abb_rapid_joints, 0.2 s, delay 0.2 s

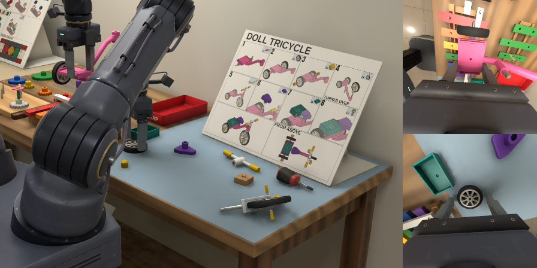R joints -26 67 20 72 -39 62 78, 476 125 25, 0 0 -100, -29 -96 0, 79. L joints -12 27 -32 87 -6 64 81, 483 342 154, 0 0 -100, 100 9 0, 55. Torso joints 472. Base. Camera -520 -1000 618, 69 63 -36, 68 -73 3
T_ROB_R: MoveAbsJ [-26.0,66.9,19.8,71.8,-39.2,62.2,77.7], vmax, fine, tool0;
T_ROB_R: g_MoveTo 78.8;
T_ROB_L: MoveAbsJ [-12.0,26.8,-31.7,87.4,-6.0,63.7,81.1], vmax, fine, tool0;
T_ROB_L: g_MoveTo 55.1;
Set_torso [471.6];
Set_base [0.0,0.0,0.0];

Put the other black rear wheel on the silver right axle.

T_ROB_R: MoveAbsJ [-25.8,67.9,19.3,71.9,-39.5,61.0,77.8], vmax, fine, tool0;
T_ROB_L: MoveAbsJ [-12.0,26.7,-31.7,87.4,-6.0,63.7,81.2], vmax, fine, tool0;
T_ROB_L: g_MoveTo 43.6;
